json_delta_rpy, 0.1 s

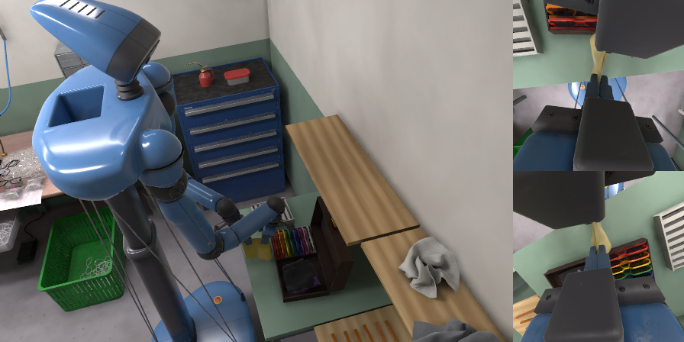R 364 -20 143, -27 8 -96, 28 96 0, 4. L 297 0 141, 29 -9 -95, -28 -96 0, 6. Base. Camera 201 -1064 1463, 12 75 -66, 97 -24 -9

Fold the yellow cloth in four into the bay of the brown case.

{"right": {"position": {"x": -0.1, "y": -6.1, "z": 4.1}, "rotation": {"roll": 0.1, "pitch": -0.1, "yaw": -3.3}, "grip": 0.02}, "left": {"position": {"x": 1.6, "y": -3.1, "z": 4.3}, "rotation": {"roll": -0.1, "pitch": -0.3, "yaw": -3.0}, "grip": 0.08}}
